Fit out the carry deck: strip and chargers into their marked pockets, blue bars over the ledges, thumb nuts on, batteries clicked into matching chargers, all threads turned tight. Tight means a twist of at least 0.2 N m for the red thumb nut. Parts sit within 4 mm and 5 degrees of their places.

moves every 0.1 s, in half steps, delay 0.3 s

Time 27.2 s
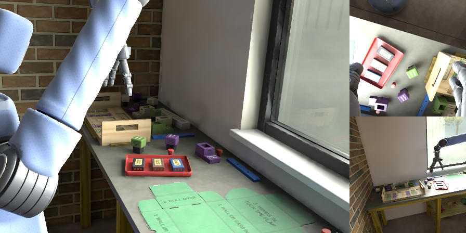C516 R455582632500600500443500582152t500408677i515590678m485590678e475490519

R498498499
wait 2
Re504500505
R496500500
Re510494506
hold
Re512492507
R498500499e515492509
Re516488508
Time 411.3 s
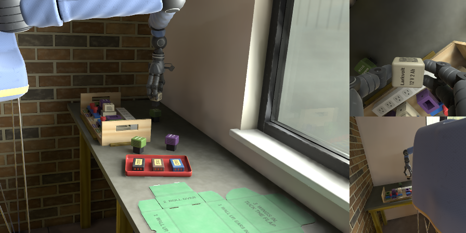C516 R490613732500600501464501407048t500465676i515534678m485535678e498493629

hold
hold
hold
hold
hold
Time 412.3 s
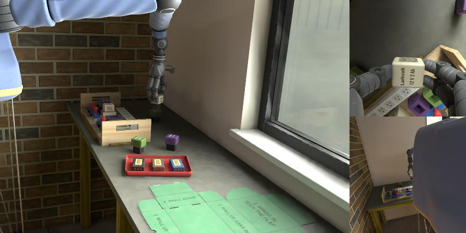C516 R491614723500600500460500408048t500465676i515534678m485535678e495493620

R436514454499532502500
R436516454499534502500e505518473
R435516456499534502500e505518473
R435516456499534502500e504520474
R435516456499534502500e504520474
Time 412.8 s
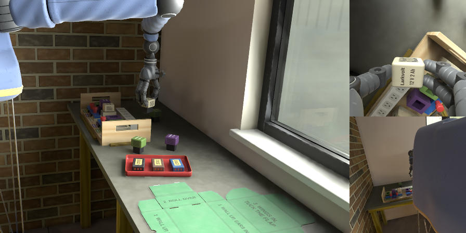C516 R479617714500600500440500420048t500465676i515534678m485535678e496497613

R435514456498534503500e502520480
R437512457496532502500e504520481
R444512461497530501500e503518483
R456510469499524502500e501512487
R469506479499516502500e501508491
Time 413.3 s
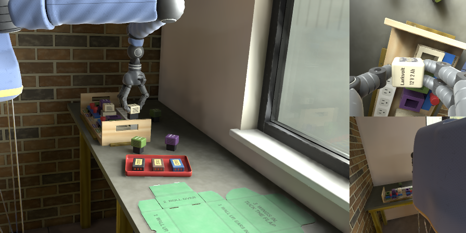C516 R461623701499600500417499444048t500465676i515534678m485535678e497501606

R485500491e501508491
hold
R497494501
hold
hold
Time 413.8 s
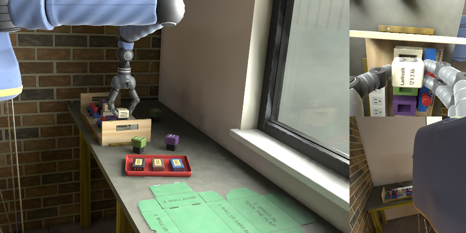C516 R452626694498600500408498461048t500465676i515534678m485535678e498504604

hold
R498496499
R498498499
hold
R497496498
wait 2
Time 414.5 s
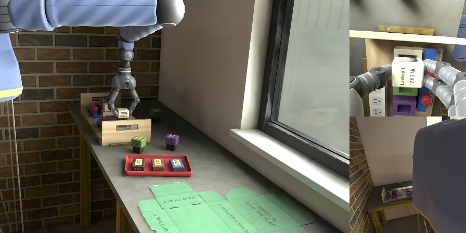C516 R452626694498600499408498461048t500465676i515534678m485535678e498504604

R496506500501502498500
R497518498501504498500
R497520498
R496514500
R496512500
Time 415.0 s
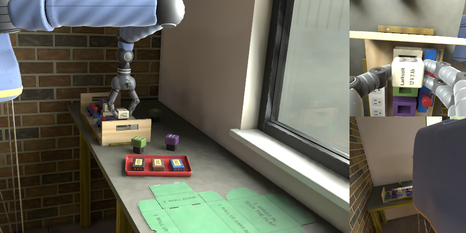C516 R451627694499600500408499462048t500465676i515534678m485535678e498505604

R496514500
R496514500
R496514500
R497516498
R498516499
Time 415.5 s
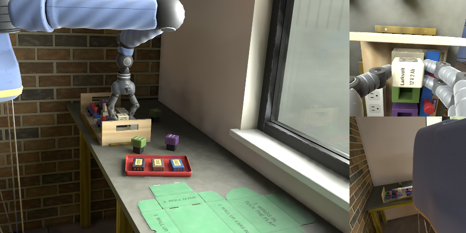C516 R451633694499600500407499463048t500465676i515534678m485535678e498508604

R497518498
R497522498e501512498
R498522499e501510498
R497520498
R497518498
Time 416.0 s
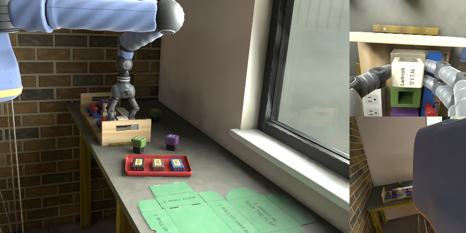C516 R451636694499600500407499463047t500465676i515534678m485535678e498511605

hold
hold
R497508498
R497500498
R497496498
R497492498
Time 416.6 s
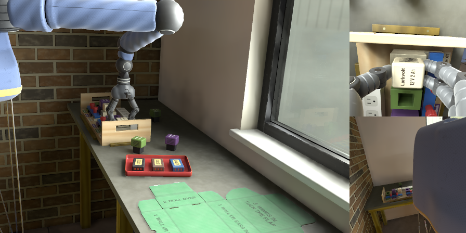C516 R452637694499600500407499462047t500465675i515535678m485535677e498511605

hold
hold
Rt500522494i500482496m500483496
Rt500508498i500494499m500494499
Rt500499500i500501500m500501500
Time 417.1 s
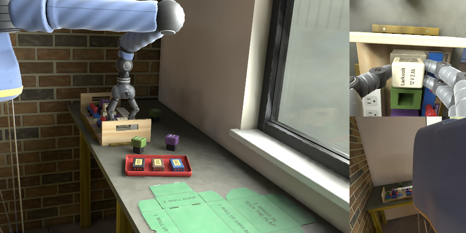C516 R452637694499600500407499463048t500465675i515535678m485535677e498511605

Rt500498500i500502500m500502500
Rt500497500i500503500m500503500
Rt500497500i500504500m500504500
Rt500495500i500505500m500505500
hold
Ri500503500
Rt500498501
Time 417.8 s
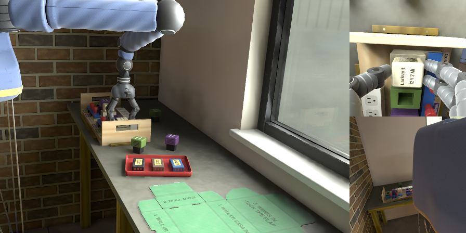C516 R451636693499600500407499463055t500461676i515538678m485539678e498510605

hold
hold
R497476501t500499500i500501500m500501500
R498450499
R511428493500504500500i500501500e498462473
R529420487500510500500e496450460
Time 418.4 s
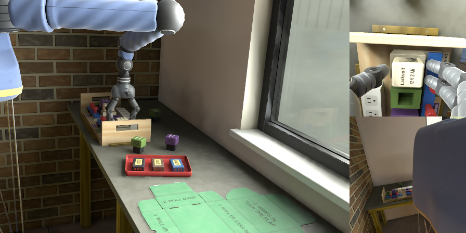C516 R451636693499600500407499463064t500456677i515542678m485542678e498511605

R558438477500518500500e495444443
R582470465498526499500e495466434
R594494461498528499500e497492428
R597508460498528499500e496510437
R597510460498528499500e496514441
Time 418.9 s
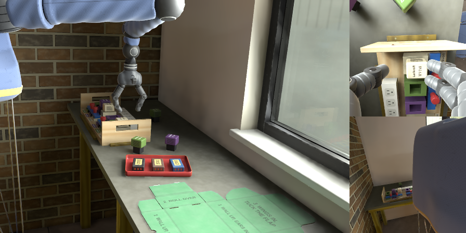C516 R462619689499600501404499473065t500455677i515543678m485543678e497499596

R597512460499530497500e495518446
R594514461499530497500e495514450
R594516461499528497500
R587524464499526497500
R577532469499524497500
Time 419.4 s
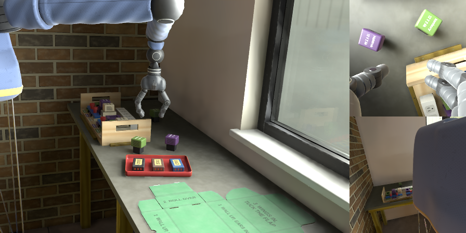C516 R489622678499600500400499500065t500455677i515543678m485543678e496500578

R550536479499516497500
R522532490501508498500
R504518498
hold
hold
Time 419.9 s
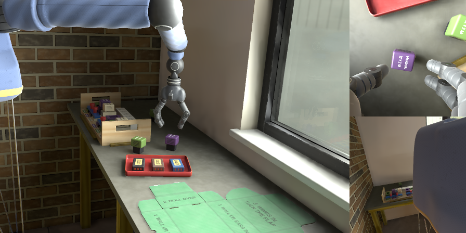C516 R509630670499600499402499520065t500455677i515543678m485543678e495505571

hold
R501510498499506497500
R504526498499510497500e503508511
R504538498500512500500
R501542498500514500500
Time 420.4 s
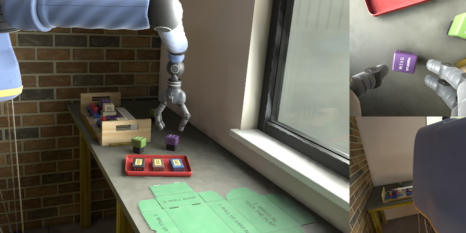C516 R510633670500600500402500522065t500455677i515543678m485543678e495506571

R499536497501510498500
R498520499
R496514500
R497512501
hold
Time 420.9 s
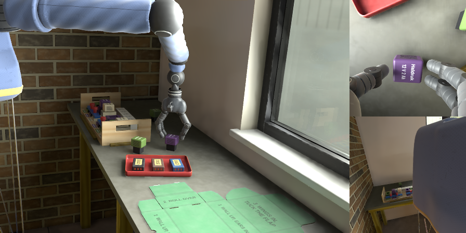C516 R512644669500600500405500532065t500455677i515543678m485543678e496510573

hold
hold
Rt500504500i500496500m500496500
Rt500505500i500495500m500495500
Rt500505500i500495500
Rt500505500i500495500m500495500
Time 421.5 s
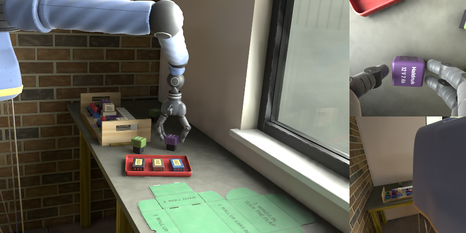C516 R512646669501600500405501532065t500455677i515543678m485543678e496511573

Rt500505500i500495500m500495500
Rt500505500i500495500
Rt500501500i500499500m500500501
Rt500511497i500492498m500493498
Rt500522493i500484495m500484496
Rt500530489i500477493m500477493
R496492500t500529490m500478494
R496474500i500477494m500477494
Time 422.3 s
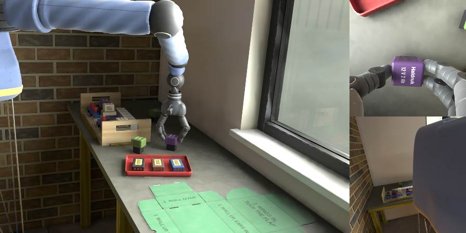C516 R512646669501600500405501532051t500463677i515536678m485536678e496511573

R497452501
R495424501500498500500e496472491
R491402506500496500500e496460488
R484394511500492500500e495458492
R478394517497488501500
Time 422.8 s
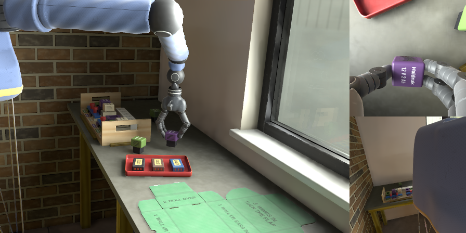C516 R511640669501600500405501531048t500465676i515535678m485535678e496510572

R466404526497480501500
R453418539500472500500e501466526
R444446546498468499500e502454543
R438472549498466499500e502454555
R438492549500464500500e503476553
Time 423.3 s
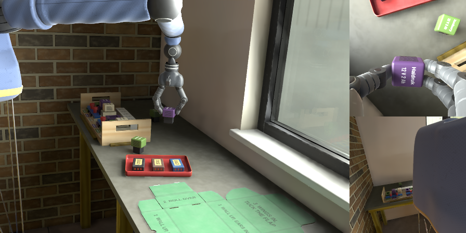C516 R505613674501600500402501519048t500465676i515535678m485535678e494498570

R437502546499464502500e505490554
R439506547500464500500
R438506549500464500500
R436506548500464500500
R436506548500464500500e502496555
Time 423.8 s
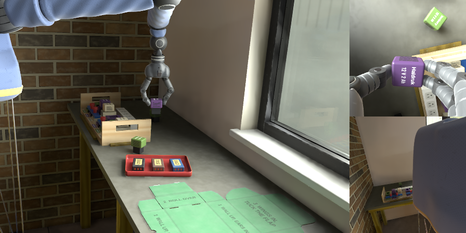C516 R489609688501600500401501485048t500465676i515535678m485535678e495489584

R439506547502464501500e499496556
R438504549502464501500e498498557
R436506548500464500500e497500563
R437506546500464500500e494502569
R439506547500464500500e493504566
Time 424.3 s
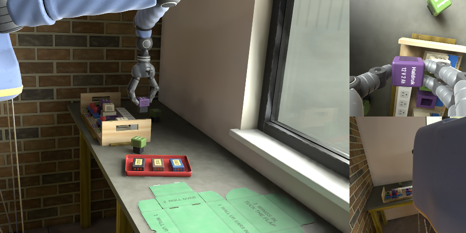C516 R473612701501600500412501452048t500465676i515535678m485535678e496487601

R439506547500464500500e491500565
R439506547500464500500e488500565
R439504547500464500500e488500563
R438508549500464500500e487504564
R438512549500466500500e485508568
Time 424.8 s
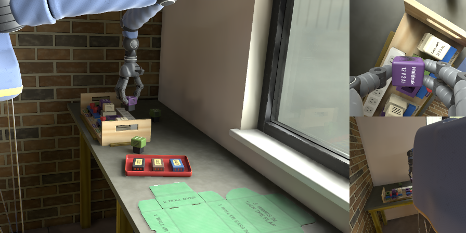C516 R456615714502600500434501425048t500465676i515535678m485535678e493486621

R440520545500466500500e483512567
R445528541500468500500e488534558
R462532528503478499500e494542536
R480530514503486499500e498532520
R491516504500472500500e499514509
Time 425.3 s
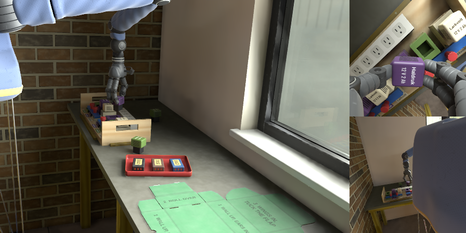C516 R440620728502600500463500407048t500465676i515535678m485535678e488487642

R496502500500450500500e498498503
R496496500500428500500
R496496500500414500500e495484504
R497496501498408499500
R497496501499406497500
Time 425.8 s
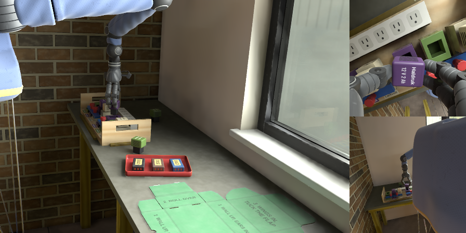C516 R437626731502600500490501401048t500465676i515535678m485535678e487492649

R497496501500406500500e492478505
R498496499500406500500
R497496498498406499500
R496496500498406499500e489476510
R497496501500406500500
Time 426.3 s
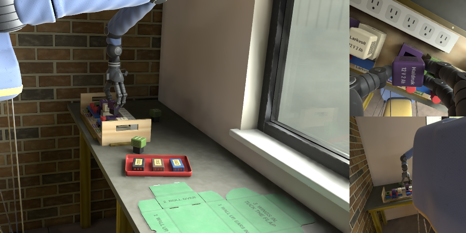C516 R436626731502600501576499435048t500465676i515535678m485535678e485486651

R497496501500408500500
R498496499498422499500
R498496499498440499500e492484509
R497494501500466500500
hold
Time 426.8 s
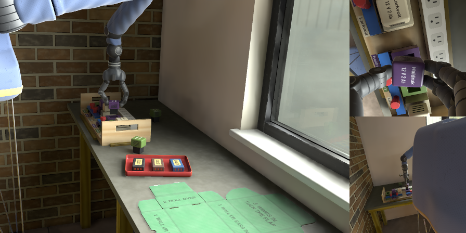C516 R436626731501600501598499518048t500465676i515535678m485535678e482479653

hold
hold
R496508500499500497500
R493518500
R493518500
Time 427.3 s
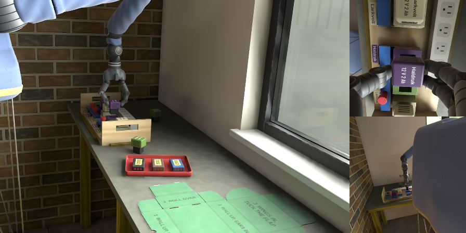C516 R437626731501600501592499538048t500465676i515535678m485535678e481476654

R497514501
R498514499
R497514498
R496514500
R497514501
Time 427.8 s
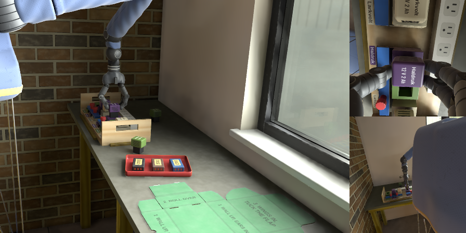C516 R436631731502600500592498538048t500465676i515535678m485535678e481479657

R497516501
R497516501
R498518499
R498524499
R497526501
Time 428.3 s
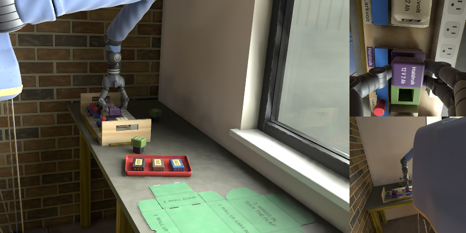C516 R436634731502600500592498538048t500465676i515535678m485535677e481483658

R497520501
R497518501
hold
hold
R498510499
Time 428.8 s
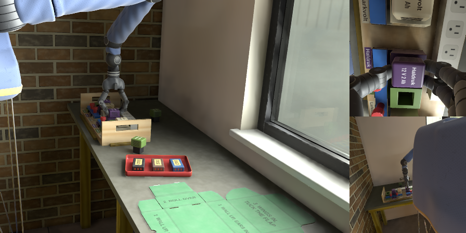C516 R436637731502600501592498538047t500465675i515535678m485535677e481485659

R498502499
R497496501
R497494501
hold
hold
Rt500515496i500488497m500489497
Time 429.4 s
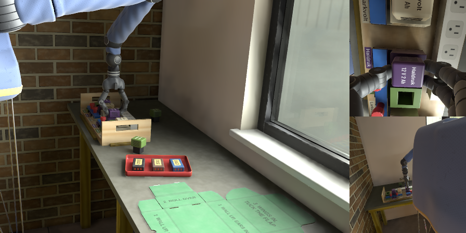C516 R436637731502600500592498538047t500465676i515535678m485535678e481485658

Rt500499500i500499500m500499500
Rt500498500i500501500m500501500
Rt500498500i500503500m500502500
Rt500497500i500504500m500504500
Rt500495500i500506500m500506500
Rt500495500
hold
Rt500498501
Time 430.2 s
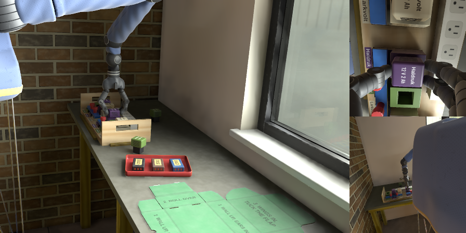C516 R436637731502600500592498538054t500461676i515538678m485538678e481484658

hold
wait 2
R497476498t500499500i500501500m500501500e499484495
R499454502e497470489
R510442511500508500500e497466486
R524442522500520500500
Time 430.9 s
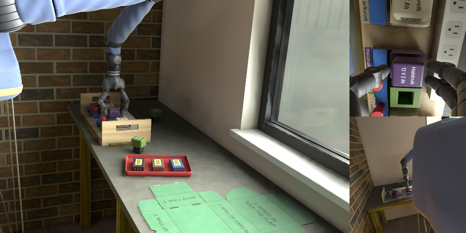C516 R436637731502600500592498538064t500456677i515542678m485542678e481484658

R538460534500528500500
R546484544500532500500
R548502545500534500500
R549506546500536500500
R549508543500536500500
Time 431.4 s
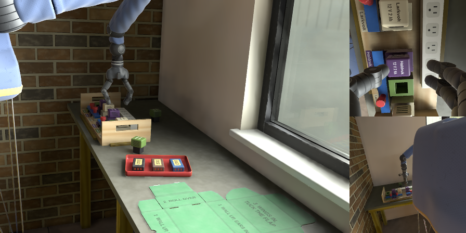C516 R440624734502600501596498529065t500455677i515543678m485543678e480476655

R547508542501536498500
R547508542501534498500
R549508543501534498500
R550508544503536499500e495530523
R549508543503536499500e494526522
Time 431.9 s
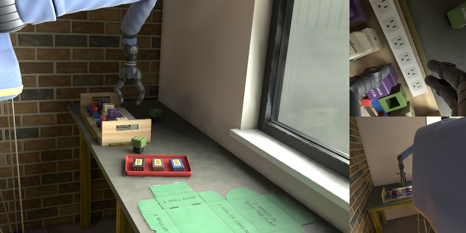C516 R455626747501600500600499495065t500455677i515543678m485543678e480483659

R549510543501534498500
R546508544500534500500
R548508545502536501500
R549510543501536498500
R548508541501532498500
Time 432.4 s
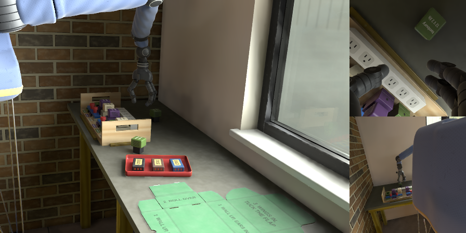C516 R470629760501600500591499459065t500455677i515543678m485543678e479490665

R540506538501530498500
R532504529501524498500
R519502519501520498500
R508498510501530498500
R501496503501548498500
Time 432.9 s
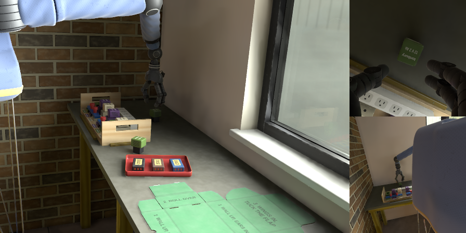C516 R484632772500600499573500432065t500455677i515543678m485543678e475498673

R498498499500566500500
R497500498500580500500
R496498500500588500500
R496498500500590500500
R498496499498588499500
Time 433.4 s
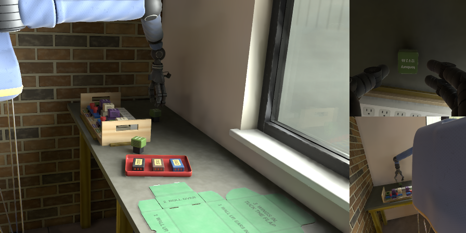C516 R487633775500600500541500409065t500455677i515543678m485543678e476504674

R498498499498588499500e499528506
R496496500500588500500
R496496500500586500500
R497498498500574500500
R497498501500556500500
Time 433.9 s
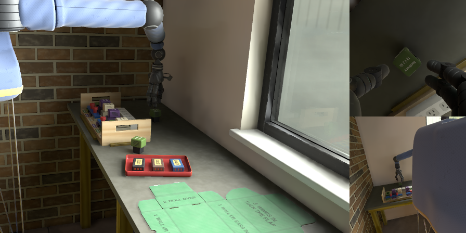C516 R487633775500600500458500409065t500455677i515543678m485543678e477512672

R496498500498530499500
R496498500498510499500e489466522
R497496501
hold
hold
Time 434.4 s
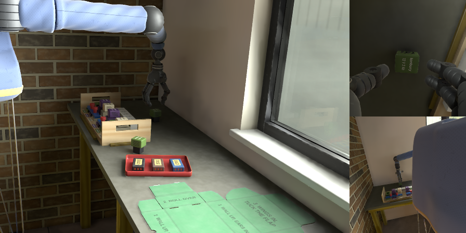C516 R487633775500600500414500449065t500455677i515543678m485543678e478518670

hold
hold
R497512501
R497528501502498501500
R498540499
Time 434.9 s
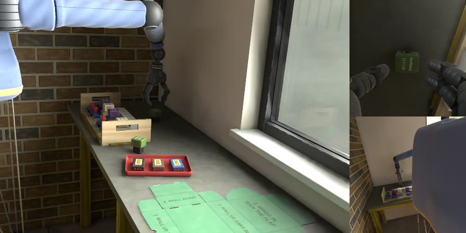C516 R487633775500600500414500449065t500455677i515543678m485543678e477512672

R501540498
R498532499
R496522500
R496514500
R497510498
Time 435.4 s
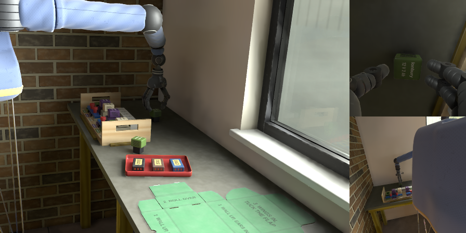C516 R488641775500600500414500448065t500455677i515543678m485543678e477518673

R498504499
hold
hold
R496498500
Rt500504500i500496500m500496500
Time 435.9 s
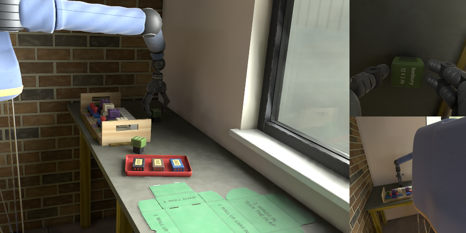C516 R488646775500600500414500448065t500455677i515543678m485543678e477521673

Rt500505500i500495500m500495500
Rt500505500i500495500
Rt500505500i500495500m500495500
Rt500505500i500495500m500495500
Rt500505500i500495500m500495500
Rt500501500i500495500m500495500
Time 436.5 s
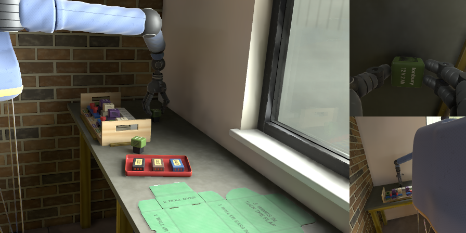C516 R488646775500600500414500448057t500460677i515539678m485539678e476521673

Rt500506498i500496499m500496499
Rt500518495i500488497m500488497
R498496499t500529490i500480494m500481494
R496492500t500530490i500478494m500479494
R493476500500498500500t500530490i500477493m500477494
R485458502500494500500
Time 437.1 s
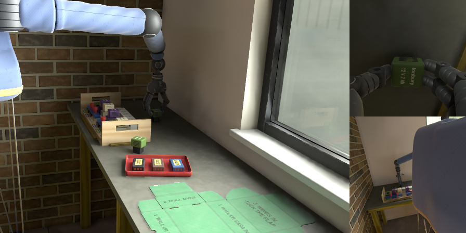C516 R488646775500600500414500448049t500463676i515535678m485535678e476521673

R462450509500482500500
R438450514500470500500
R428458515500466500500
R427462517498464499500e483468527
R425468515498464499500e480470530
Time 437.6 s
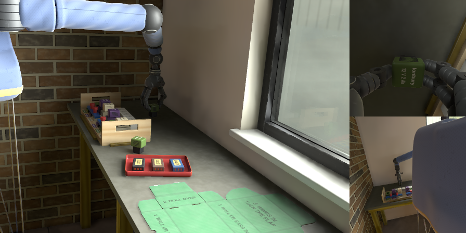C516 R482638776499600501420500440048t500465676i515535678m485535678e477516673

R426466518500464500500
R427468517500464500500
R427466517500464500500
R427468517500464500500
R427470517500464500500
